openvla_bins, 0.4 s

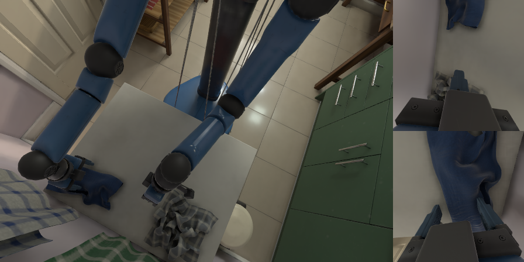R -420 162 662, -9 34 94, -31 88 -35, 80. L -157 219 596, -47 57 67, 35 -58 74, 0. Base. Camera 1521, 8 -30 -95

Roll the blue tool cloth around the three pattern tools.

128 128 125 128 128 128 216 128 128 128 128 128 128 0 128 128 128
